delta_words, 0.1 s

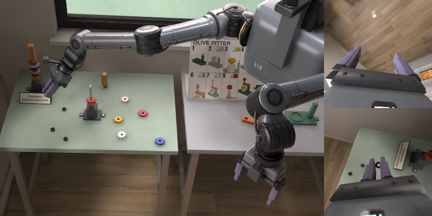R -389 1261 1281, -57 77 -29, -46 0 89, 17. L 307 930 632, 0 100 0, 72 0 -69, 94. Base. Camera 1390, 5 72 70, 100 -7 0

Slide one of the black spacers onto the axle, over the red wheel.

R right 28 up 42 tipaway 0 close 6 L right 0 B500500500
